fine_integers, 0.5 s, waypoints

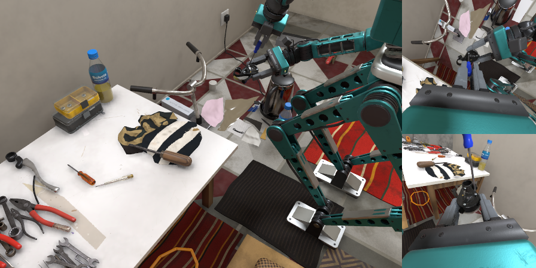R 433 -5 97, 62 74 -24, 77 -52 37, 48. L 410 17 235, 32 -19 -93, -92 -31 -25, 13. Camera 15 894 771, 41 -56 -72, -81 -58 -1
43302,-539,9737,-18266,-13487,-17204,4819,40997,1664,23454,-24397,18179,-5815,1331

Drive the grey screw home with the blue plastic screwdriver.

43211,-426,10003,-18121,-13525,-17271,3846,40577,1676,23058,-13225,25746,-4760,426
